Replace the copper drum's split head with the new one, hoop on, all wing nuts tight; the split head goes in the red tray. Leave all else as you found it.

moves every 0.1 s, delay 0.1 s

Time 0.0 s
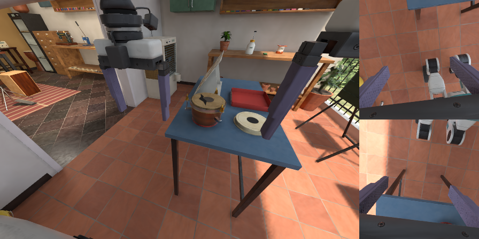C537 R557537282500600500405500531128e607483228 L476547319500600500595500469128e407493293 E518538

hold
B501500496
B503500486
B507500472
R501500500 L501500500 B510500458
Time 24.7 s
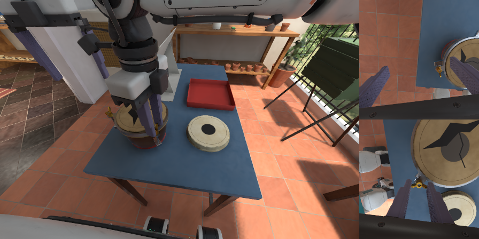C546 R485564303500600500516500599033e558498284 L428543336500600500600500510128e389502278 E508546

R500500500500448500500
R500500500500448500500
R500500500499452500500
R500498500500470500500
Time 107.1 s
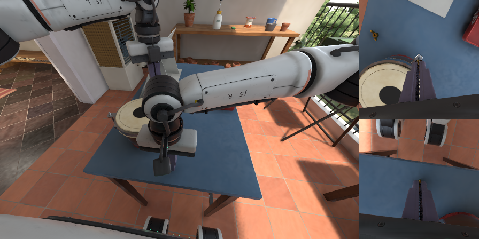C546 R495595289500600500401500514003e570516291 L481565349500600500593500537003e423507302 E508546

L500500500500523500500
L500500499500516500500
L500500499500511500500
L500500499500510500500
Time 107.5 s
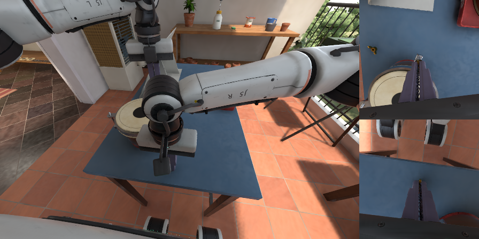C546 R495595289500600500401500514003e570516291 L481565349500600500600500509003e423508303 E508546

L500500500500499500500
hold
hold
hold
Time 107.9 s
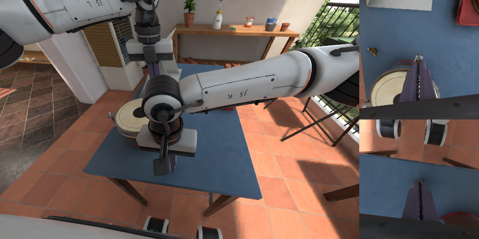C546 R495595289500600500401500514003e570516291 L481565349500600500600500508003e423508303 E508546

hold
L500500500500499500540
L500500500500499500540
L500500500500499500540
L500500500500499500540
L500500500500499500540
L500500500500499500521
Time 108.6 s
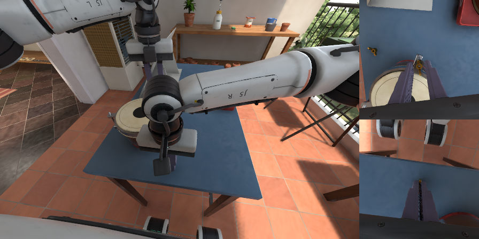C546 R495595289500600500401500514003e570516291 L481565349500600500600500508043e423508303 E508546

hold
hold
R500499500
R500490500
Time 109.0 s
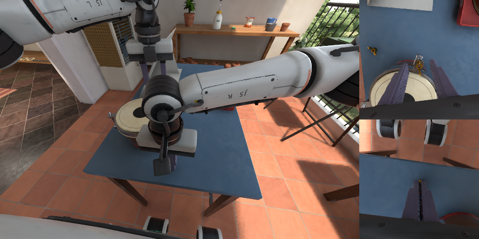C546 R495595289500600500401500514003e570516291 L481565349500600500600500509045e423508303 E508546

R500478500
R500464500
R500454500
R500450500
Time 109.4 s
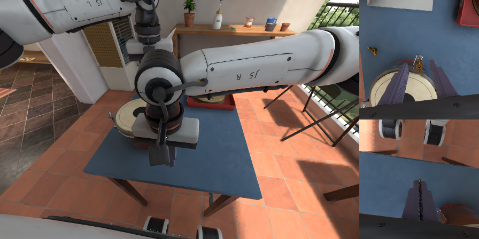C546 R495583289500600500401500514003e571512290 L481565349500600500600500509045e423508303 E508546

R500450500 L500499500
R499451502 L500489500
R497455505 L500479500500499500500
R491468516e486486495 L496476500500489500500
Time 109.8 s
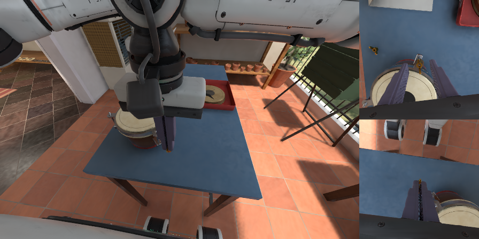C546 R495562290500600500401500514003e570503286 L481562349500600500600500509045e423508302 E508546

R484483529e478494499 L491480501500476500500
R479495536e473501502 L486489502500464500500
R479501536 L483496502500455500500
R486508525 L483500502500452500500
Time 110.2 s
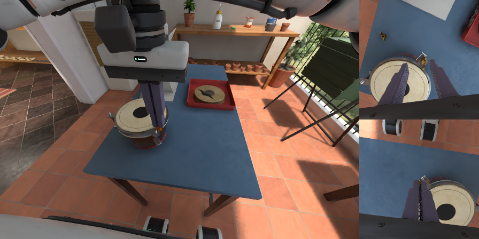C546 R487555303500600499401500514003e559501286 L475555350500600500583500556045e421503300 E508546

R494514511 L483500502500452500500
R499511503 L483500501500452500500e490494493
L482500501500451500500e490493493
L483500502500451500500e491495494
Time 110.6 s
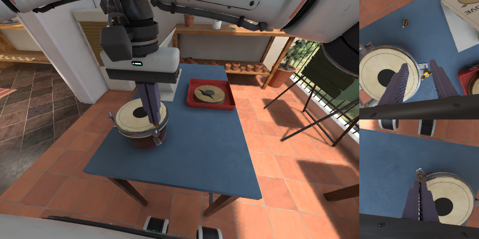C546 R485559306500600500401500514003e557503286 L469555350500600500533500595045e417502298 E508546

L483500502500452500500e491496494
L483500502500452500500e491496494
R500500500 L483500502500452500500
L482500502500452500500
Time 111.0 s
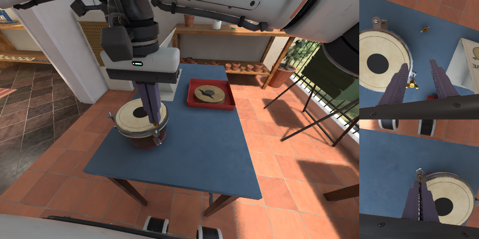C546 R485559306500600500401500514003e557503286 L460555351500600500453500588045e412500295 E508546

L482500502500451500500
L483499502500451500500
L483500501500452500500e494494493
L483500501500452500500
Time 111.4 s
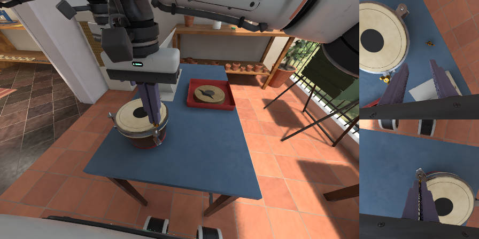C546 R486559306500600500401500514003e557503286 L453555352500600500406500534045e409498292 E508546

L483500502500452501500
L483501502500451501500
L484503502500453500500
L487514501500465500500
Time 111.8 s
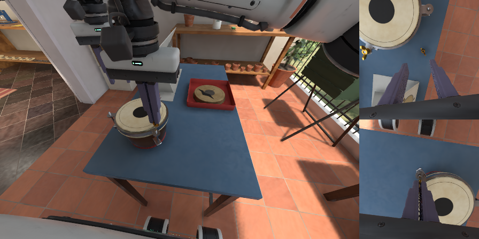C546 R486559306500600500401500514003e557503286 L446555353500600500404500471045e407497290 E508546

L491528501500478500500
L496541501500490500500e492510501
L499549500500497500500e492515504
L501551500e491524507
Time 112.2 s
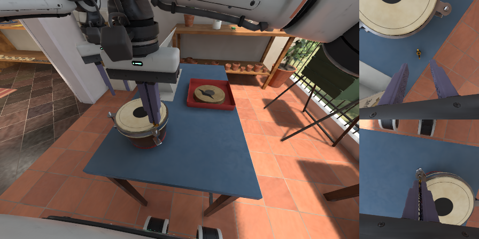C546 R485559306500600500401500514003e557503286 L443572353500600500417500445045e402502290 E508546

L500549500
L499539500
L500526500
L500514500
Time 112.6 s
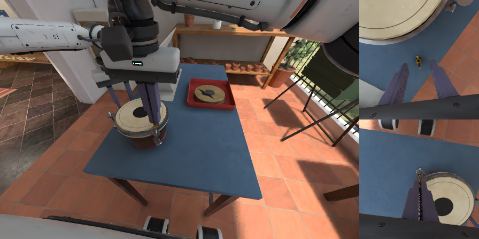C546 R486559306500600500401500514003e557503286 L443588353500600500417500445045e400509292 E508546

L500505500
hold
hold
R500501497 L500504500500497500500
